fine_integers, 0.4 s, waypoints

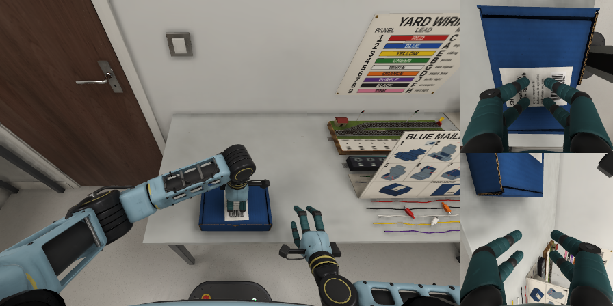R 327 -206 920, 88 1 -47, 47 1 88, 43, tips 19 -29 131, 19 30 131, -19 29 131, -19 -30 131. L 393 -15 885, 0 0 -100, -100 -2 0, 21, tips 18 19 131, 19 -18 131, -19 -18 131, -19 18 131. Base. Head 1 53. Camera 126 -1 1503, 60 1 -80, 2 -100 0
32743,-20640,92049,15497,15733,9442,4269,1905,-2938,13087,1857,2951,13134,-1857,2939,13071,-1857,-2965,13142,39350,-1548,88476,-22440,21938,36,2108,1828,1890,13121,1857,-1838,13079,-1857,-1847,13059,-1857,1834,13115,0,0,0,150,9295

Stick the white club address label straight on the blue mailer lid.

32735,-20608,92020,15495,15736,9431,4318,1839,-2935,13085,1857,2977,13098,-1857,2973,13077,-1857,-2930,13137,39306,-1523,87970,-22436,21950,18,3967,1829,2836,13113,1857,-2957,13101,-1857,-2903,13111,-1857,2766,13115,-2,6,0,145,9294
